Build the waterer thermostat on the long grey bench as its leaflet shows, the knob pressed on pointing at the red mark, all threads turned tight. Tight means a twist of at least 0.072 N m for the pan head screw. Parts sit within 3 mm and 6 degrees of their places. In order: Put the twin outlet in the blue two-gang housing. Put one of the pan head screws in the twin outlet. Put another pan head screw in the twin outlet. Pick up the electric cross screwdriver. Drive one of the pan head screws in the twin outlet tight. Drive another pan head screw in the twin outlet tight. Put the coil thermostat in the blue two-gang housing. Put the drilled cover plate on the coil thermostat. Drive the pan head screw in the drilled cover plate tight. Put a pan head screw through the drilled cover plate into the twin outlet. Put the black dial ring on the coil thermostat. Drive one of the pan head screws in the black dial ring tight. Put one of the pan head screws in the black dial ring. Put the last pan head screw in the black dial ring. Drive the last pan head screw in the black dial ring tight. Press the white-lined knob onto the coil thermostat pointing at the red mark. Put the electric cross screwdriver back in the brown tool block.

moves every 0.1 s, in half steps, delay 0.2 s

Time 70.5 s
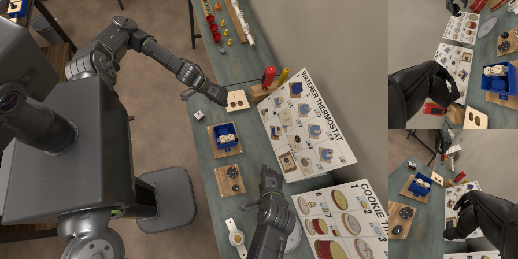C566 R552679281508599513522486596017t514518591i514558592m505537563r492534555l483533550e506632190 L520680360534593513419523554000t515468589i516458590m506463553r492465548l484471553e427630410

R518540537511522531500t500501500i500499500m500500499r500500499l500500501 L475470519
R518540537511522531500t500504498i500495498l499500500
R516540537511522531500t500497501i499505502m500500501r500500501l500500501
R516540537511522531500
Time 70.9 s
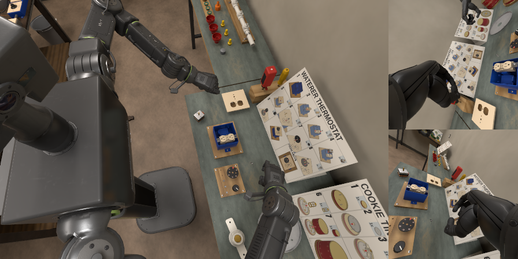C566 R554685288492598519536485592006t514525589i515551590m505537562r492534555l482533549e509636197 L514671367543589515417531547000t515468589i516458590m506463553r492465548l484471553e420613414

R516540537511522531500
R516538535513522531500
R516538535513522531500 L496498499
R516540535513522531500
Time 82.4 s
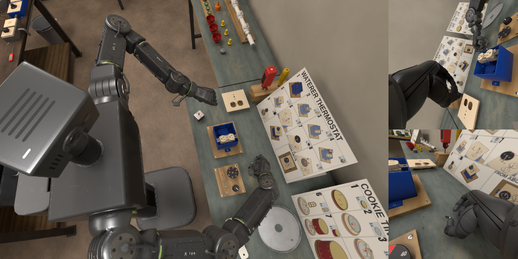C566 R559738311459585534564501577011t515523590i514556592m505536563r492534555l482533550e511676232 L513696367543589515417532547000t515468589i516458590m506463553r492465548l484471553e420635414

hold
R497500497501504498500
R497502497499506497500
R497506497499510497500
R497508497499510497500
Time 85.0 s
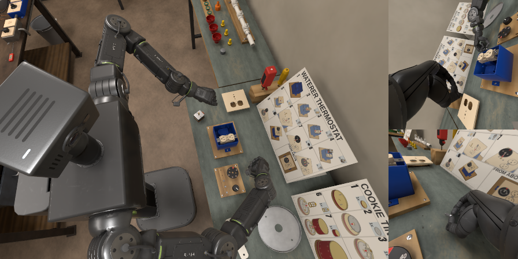C566 R559741311463586535569500573000t514529590i516545591m506537560r492534553l482533549e510677230 L513696367543589515417532547000t515468589i516458590m506463553r492465548l484471553e420635414

Rt500503499i500498499r500500498
Rm500500498r500501498l500501499
hold
Rt501503499
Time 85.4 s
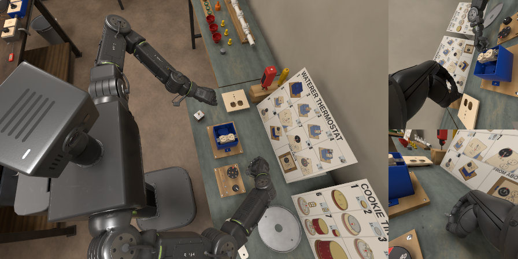C566 R559741311463586535569500573000t514529590i516545591m506537557r491534551l482533547e510677230 L513696367543589515417532547000t515468589i516458590m506463553r492465548l484471553e420635414

hold
hold
Rm500500501
hold
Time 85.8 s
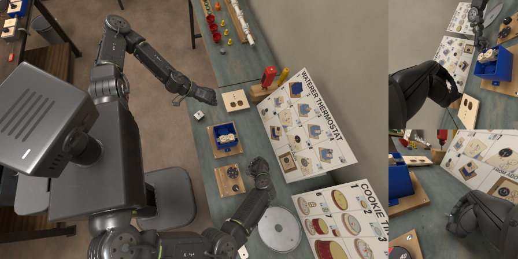C566 R559741311463586535569500573000t515529590i516545591m506537557r491535550l482534546e510677230 L513696367543589515417532547000t515468589i516458590m506463553r492465548l484471553e420635414

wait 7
R498494499
R498492499
R499486497
R499482497e509488490
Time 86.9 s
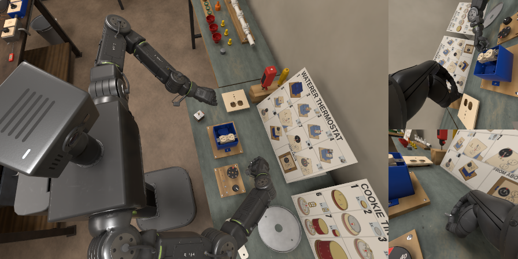C566 R559741311463586535569500573000t515529590i516545592m506537557r491535550l482534546e510677230 L513696367543589515417532547000t515468589i516458590m506463553r492465548l484471553e420635414

R497478497
R497474497
R497470497499498497500
R496470501498496493500
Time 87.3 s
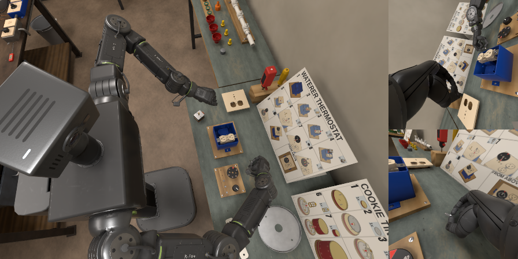C566 R559738311463586535569500573000t515529590i516545592m506537557r491535550l482534546e511676228 L513696367543589515417532547000t515468589i516458590m506463553r492465548l484471553e420635414

R495470503498494487500
R495472503498492480500
R492474504495490475500
R492474504495490475500
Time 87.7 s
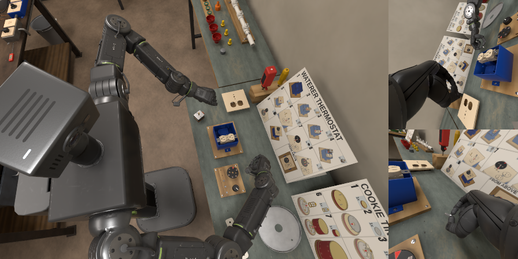C566 R559734311465588534568498574000t515529590i516545592m506537557r491535550l482534546e512673226 L513696367543589515417532547000t515468589i516458590m506463553r492465548l484471553e420635414

R492474506494490473500
R492474506494490473500
R492474506494490473500
R490474505496490473500
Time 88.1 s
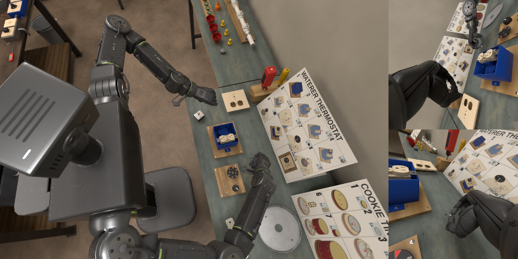C566 R558730312478593529562491578000t515529590i516545592m506537557r491535550l482534546e513671222 L513696367543589515417532547000t515468589i516458590m506463553r492465548l484471553e420635414

R489474507496488473500l500499501
R489476507494488473500
R489476507495490471500
R489476507495490471500
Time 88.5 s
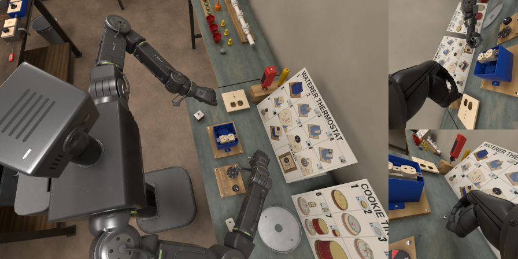C566 R558726313490596525556484582000t515531589i516544591m506537557r491535550l482533546e514669220 L513696367543589515417532547000t515468589i516458590m506463553r492465548l484471553e420635414

R489476509495490471500
R487476508494490473500
R487478508494490473500
R487478508494490473500
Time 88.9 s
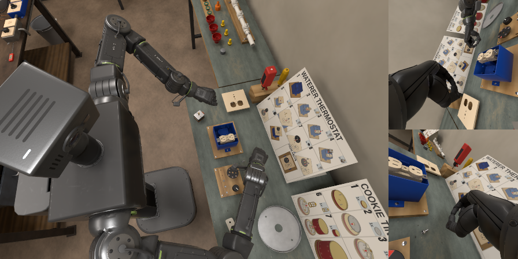C566 R557723315503597522549479585000t515531589i516544591m506537557r491535550l482533547e514669219 L513696367543589515417532547000t515468589i516458590m506463553r492465548l484471553e420635414

R489478509494490473500
R489476509495490471500
R488478511495490471500
R486480510497488472500
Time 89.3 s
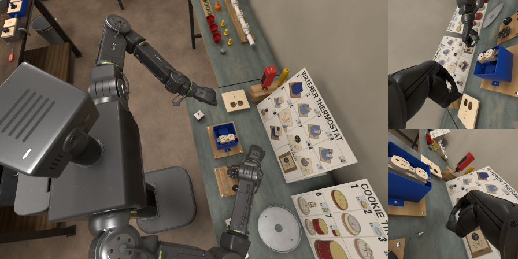C566 R555719316518597519540476588000t515531589i516544591m506537557r491535550l482533547e513670218 L513696367543589515417532547000t515468589i516458590m506463553r492465548l484471553e420635414

R486484512496488473500
R486484512494490473500e499504504
R485486514494490473500
R485486514494490473500
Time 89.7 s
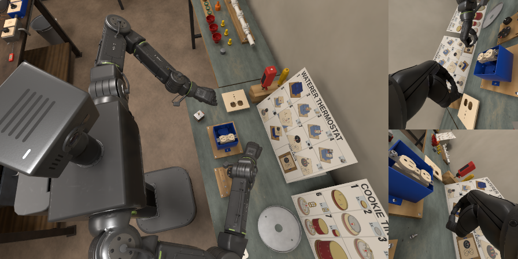C566 R554716318532593518530473591000t515531589i516544591m506537557r491535550l482533547e512671218 L513696367543589515417532547000t515468589i516458590m506463553r492465548l484471553e420635414

R482488515495490471500
R482488515495490471500
R483490513495490471500
R483490513494488473500
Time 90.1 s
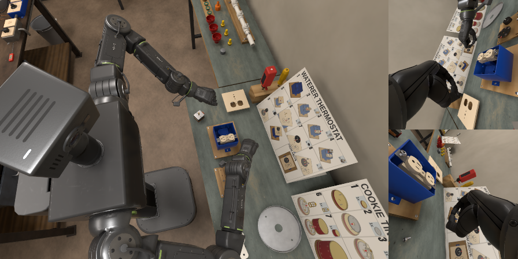C566 R552714321545588516521472594000t515531589i516544591m506537557r491535550l482533547e512673219 L513696367543589515417532547000t515468589i516458590m506463553r492465548l484471553e420635414

R485490514494488473500
R484490516494490473500
R482490515496490473500
R482492515496490473500
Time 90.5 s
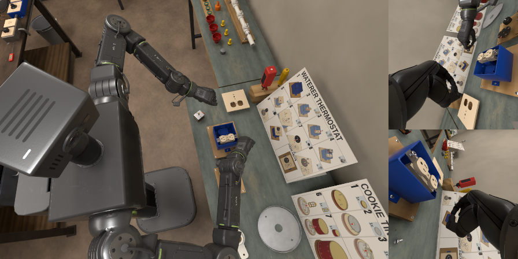C566 R550712324557581517511473596000t515531589i516544591m506537557r491535550l482533547e511675221 L513696367543589515417532547000t515468589i516458590m506463553r492465548l484471553e420635414

R482494515495490471500
R482496517495490471500
R480496517495490471500
R479498519494490473500
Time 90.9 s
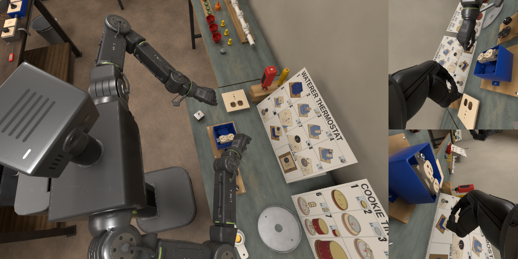C566 R549711326566573518503475597000t515531589i516544591m506537557r491535550l482533547e509677222 L513696367543589515417532547000t515468589i516458590m506463553r492465548l484471553e420635414

R479498519494490473500
R481498519494490473500
R481498519495488471500
R482498517496488473500
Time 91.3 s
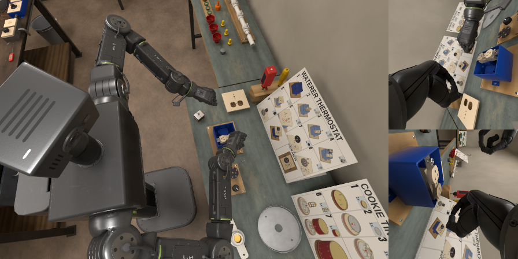C566 R546711330576562519492479597000t515531589i516544591m506537557r491535550l482533547e507679224 L513696367543589515417532547000t515468589i516458590m506463553r492465548l484471553e420635414

R486500510496492480500
hold
hold
hold
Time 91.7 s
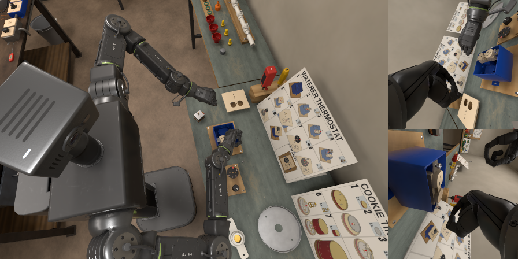C566 R544710333582552522485483597000t515531589i516544591m506537557r491535550l482533547e506681226 L513696367543589515417532547000t515468589i516458590m506463553r492465548l484471553e420635414

R498498499
hold
R495498503499498496500
R489500507498496487500
R486502512497494482500
R482506515497492482500
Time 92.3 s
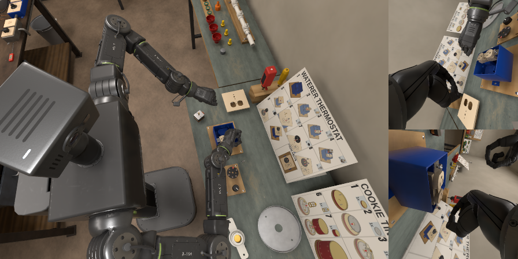C566 R543710333584550522484484597000t515531589i516544591m506537557r491535550l482533547e506682227 L513696367543589515417532547000t515468589i516458590m506463553r492465548l484471553e420635414

R484506516497494484500
R485508514497494484500
R487508513498496487500
R489508509499496491500
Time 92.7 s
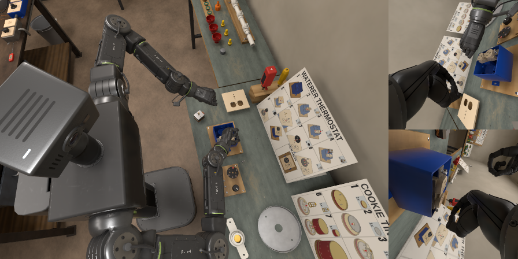C566 R541711336587543524479487597000t515531589i516544591m506537557r491535550l482533547e504684229 L513696367543589515417532547000t515468589i516458590m506463553r492465548l484471553e420635414

hold
hold
R496500499501500498500
hold
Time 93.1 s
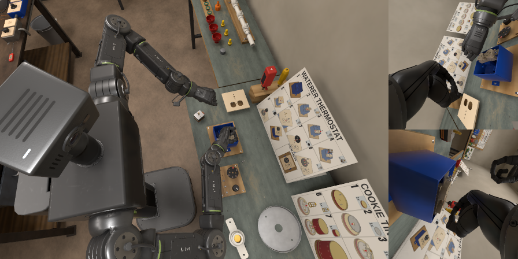C566 R540712338589538526476490597000t515531589i516544591m506537557r491535550l482533547e503685230 L513696367543589515417532547000t515468589i516458590m506463553r492465548l484471553e420635414

hold
R499498497
hold
hold
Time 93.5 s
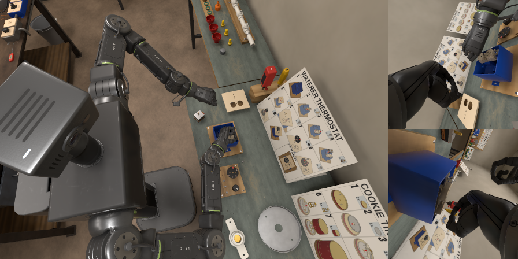C566 R540712338589537526476490597000t515531589i516544591m506537557r491535550l482533547e502685231 L513696367543589515417532547000t515468589i516458590m506463553r492465548l484471553e420635414

hold
R501488492e512488495 Lt499503501i499493502m500501507r499501506l499497497
R500478485 Lt499508502i498487502l499496498
R504462476 Lt499508502l499497498
R509454465 Lt500506501r500500502
R519454447499504504500 Lt500503500m500500503r500500502l500499500
R534462427497510510500
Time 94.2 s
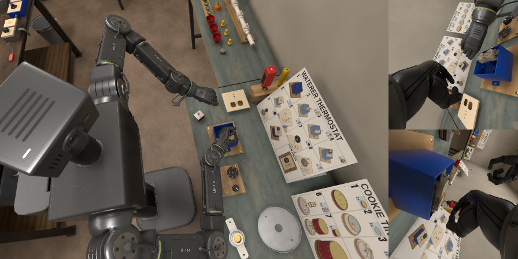C566 R540710337589537526476490597000t515531589i516544591m506537557r491535550l482533547e504683229 L513696367543589515417532547002t514472590i515450592m506464559r491466553l483468550e420635414

R546474408493516515500
R557482394493518517500 Lr500500501
R561488387492520518500e514448423
R564490386494520519500e512444422 L500498494
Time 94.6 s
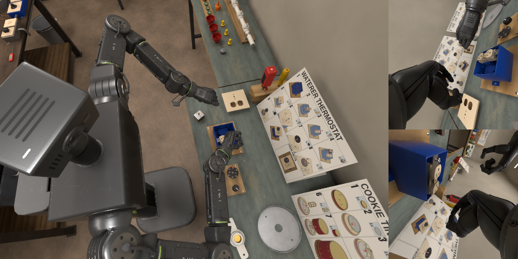C566 R544703327588541522480490598000t515531589i516544591m506537557r491535550l482533547e508678220 L513696367543589515418532547009t514476591i514445592m506464562r491466555l482467550e420635414

R564490384494522519500 L505498478500504500500
R564490384492522518500 L514496456499510497500
R564490384492522518500 L526494424497520497500
R564490386492522518500 L537492396495526496500
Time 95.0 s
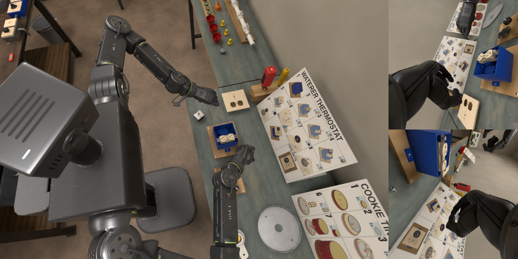C566 R554702308585551511492493599000t515531589i516544591m506537557r491535550l482533547e510670207 L513696367543589515418532547009t514476591i514445592m506464562r492466555l482467550e420636414

R559490393494520519500 L546490376495532496500
R554492404495518517500 L548488369495534496500
R541492425496514513500 L551492367495534496500
R529494448496510507500 L552498372497532497500
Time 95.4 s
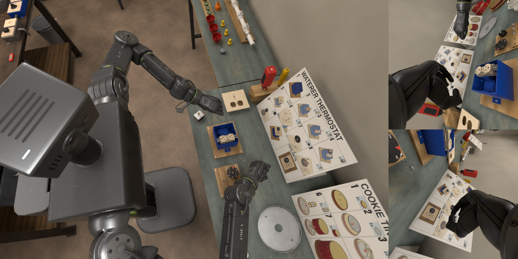C566 R564701290580560499504497600000t515531589i516544591m506537557r491535550l482533547e509661197 L519695353546588508424534555009t514476591i514445592m506464562r492466555l482467550e425653411

R516496469497506503500 L553514387510526495500
R507498485 L553528401526520491500
L555542415539514489500
L555550421544512489500
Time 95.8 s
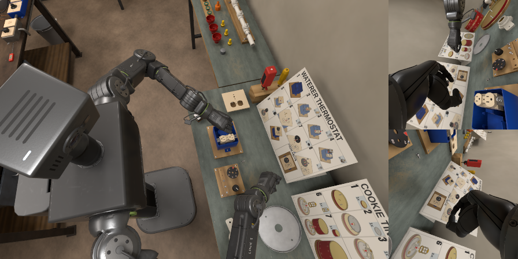C566 R570701280576564492510499599000t515531589i516544591m506537557r491535550l482533547e508656192 L527695333548588500435536567009t514476591i514445592m506464562r492466555l482467550e440669403

L555556425546510487500
L554558429548508488500
L552562435548508488500
L547564444544508489500
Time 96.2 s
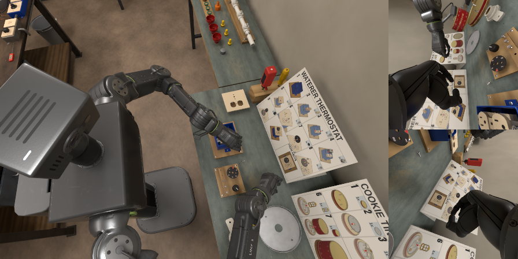C566 R571701279576564492511500599000t515531589i516544591m506537557r491535550l482533547e508656192 L537702320553583514443523579009t514476591i514445592m506464562r492466555l482467550e454679390

L536564461530506491500
L522562476
L513562492
L506562500
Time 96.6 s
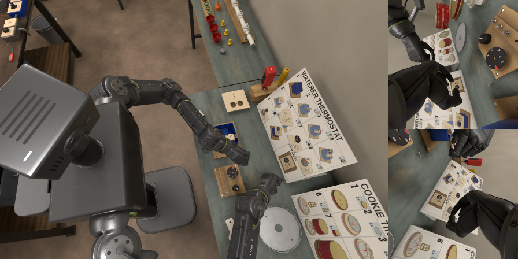C566 R571701279576564492511500599000t515531589i516544591m506537557r491535550l482533547e508656192 L545712311559575531448507585009t514476591i514445592m506464562r492466555l482467550e464685378

L505564504
L503564505
L504560506
L503554505
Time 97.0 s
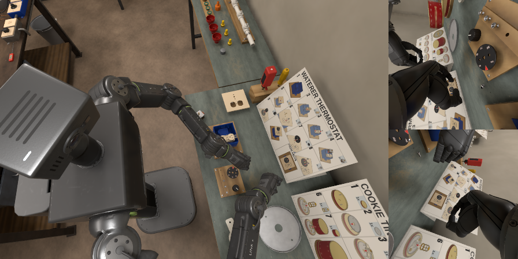C566 R571701279576564492511500599000t515531589i516544591m506537557r491535550l482533547e508656192 L547722309560573532448505585009t514476591i514445592m506464562r492466555l482467550e463688374

L501540503
L499528502
hold
hold
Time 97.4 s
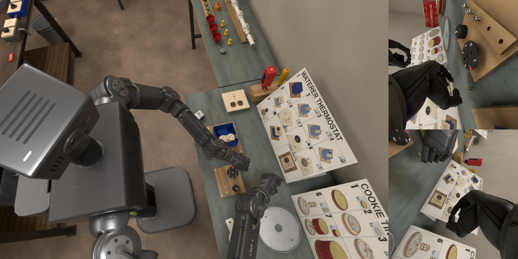C566 R571701279576564492511500599000t515531589i516544591m506537557r491535550l482533547e508656192 L548731310560573532448505585009t514476591i514445592m506464562r492466555l482467550e461690372

hold
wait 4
R497498503 L499500504
hold
hold
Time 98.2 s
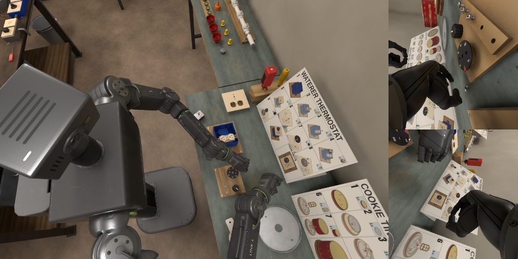C566 R571701279576564492511500599000t515531589i516544591m506537557r491535550l482533547e508656192 L548733310560573532448505585009t514476591i514445592m506464562r492466555l482467550e461691371

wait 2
L499502502502500501500
L499506502502502501500
L501514504
L503520505504504501500
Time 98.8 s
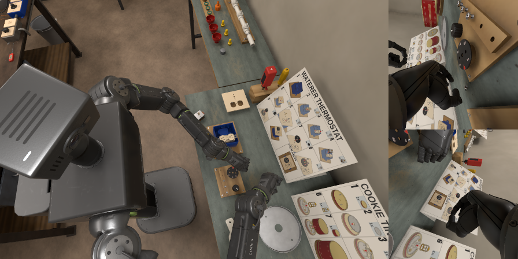C566 R571701279576564492511500599000t515531589i516544591m506537557r491535550l482533547e508656192 L548733310560573532448505585009t514476591i514445592m506464562r492466555l482467550e461691371

L502524507503504503500
L502522507503504503500
L502520507503504503500
L501518504
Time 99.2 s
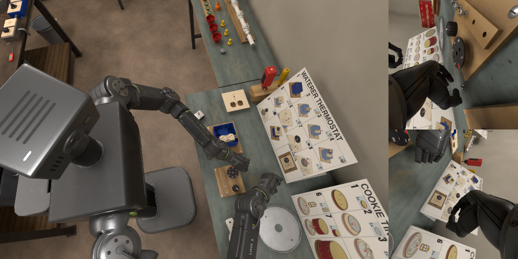C566 R571701279576564492511500599000t515531589i516544591m506537557r491535550l482533547e508656192 L549736311560573533449503586009t514476591i514445592m506464562r492466555l482467550e461690371

L499514502
L497510501
L497506501
L497504501
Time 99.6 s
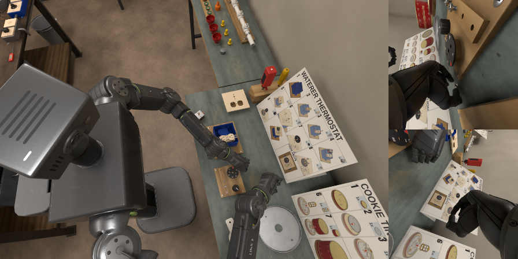C566 R571701279576564492511500599000t515531589i516544591m506537557r491535550l482533547e508656192 L550739312560573533451501587009t514476591i514445592m506464562r492466555l482467550e462690371

hold
hold
hold
L498500499
L496502499
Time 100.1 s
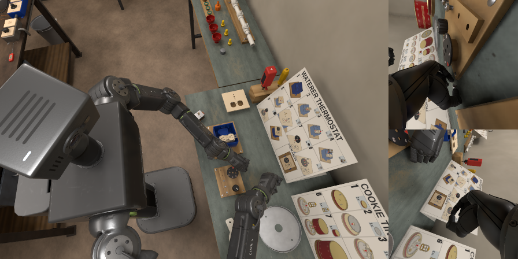C566 R571701279576564492511500599000t515531589i516544591m506537557r491535550l482533547e508656192 L549740312560573533451501587009t514476590i514445592m506464562r492466555l482467550e462690370

Lt501500500
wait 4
Lt501495500i501505500
hold
hold
Li500505500
L497502501i500505500
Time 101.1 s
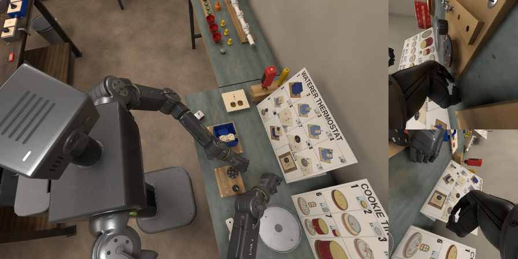C566 R571701279576564492511500599000t515531589i516544591m506537557r491535550l482533547e508656192 L549740312560573533451501587004t514473590i515448592m506464562r492466555l482467550e462691370

Lt500499500i501505500
Lt500498500i501505500
Lt500497500i501505500
Lt500501500i501505499
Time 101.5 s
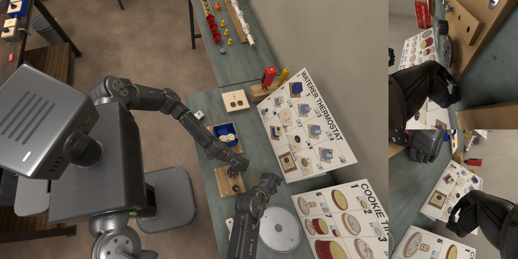C566 R571701279576564492511500599000t515531589i516544591m506537557r491535550l482533547e508656192 L549740311560573532451501587001t515471590i515452592m506464562r492466555l482467550e462691370

Lt500499499i500502499
Lt500497498i500503498m500500498r500499498l500500498
Lt501496498m500500497r500500497
hold
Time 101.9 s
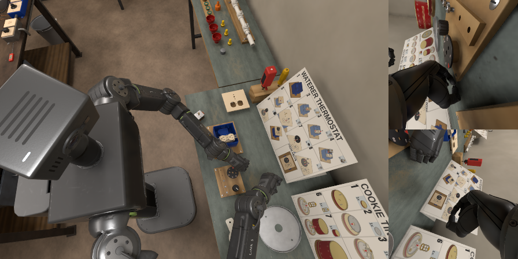C566 R571701279576564492511500599000t515531589i516544591m506537557r491535550l482533547e508656192 L549740311560573532451501587000t514471591i516454592m506464562r492466555l482467550e462691370

Lm500500497r500500498l500500498
Lr500500498
Lm500500498l501500498
hold
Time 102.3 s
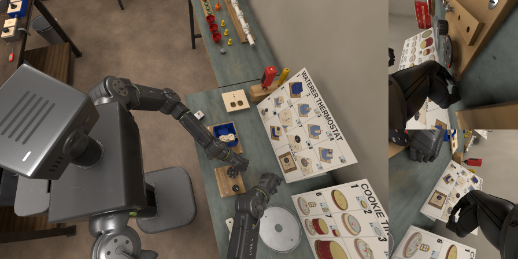C566 R571701279576564492511500599000t515531589i516544591m506537557r491535550l482533547e508656192 L549740311560573532451501587000t514471590i515453592m506464558r492466552l482467547e462691370

hold
Lm500499499r500499499l500499499
hold
hold
Li500502500l501500501
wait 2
Li500502499
hold
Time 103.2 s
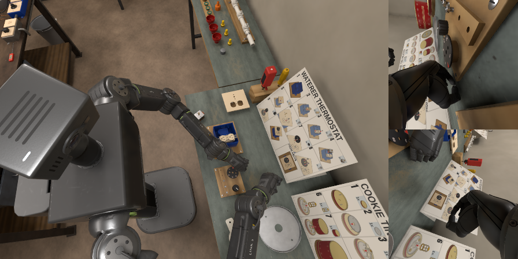C566 R571701279576564492511500599000t515531589i516544591m506537557r491535550l482533547e508656192 L549740311560573532451501587000t515471590i515453592m506463556r492466550l483466546e462691370

hold
Li500502500
Lt500497499
hold
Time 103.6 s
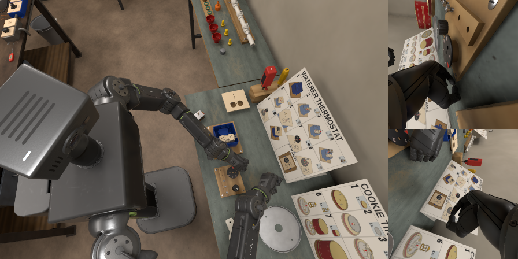C566 R571701279576564492511500599000t515531589i516544591m506537557r491535550l482533547e508656192 L549740311560573532451501587000t515471590i515453592m506463556r492465550l483466546e462691370

hold
Li500501500
hold
L499500502
